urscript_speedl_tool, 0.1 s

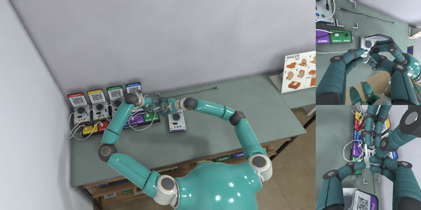R -11 1144 827, -79 55 29, -18 -65 74, 7, tips 0 -14 129, 12 10 131, -12 10 131. L -37 1109 817, 49 78 39, 83 -56 8, 20, tips 0 18 146, 12 -17 147, -12 -19 147. Base. Camera 1388, -1 80 59, 100 1 0

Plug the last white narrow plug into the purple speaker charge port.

speedl(in_tool([0.000, 0.000, 0.000, 0.00, 0.00, 0.00]), a=5) # right
rq_move(255) # right
set_thumb([0.000, 0.000, 0.000]) # right
set_index([0.000, 0.000, 0.000]) # right
set_middle([0.000, 0.000, 0.000]) # right
speedl(in_tool([-0.049, 0.006, 0.024, 0.23, 0.26, 0.63]), a=5) # left
rq_move(218) # left
set_thumb([0.000, 0.000, 0.000]) # left
set_index([0.000, 0.000, 0.000]) # left
set_middle([0.000, 0.000, 0.000]) # left
set_base([0.000, 0.000, 0.00])
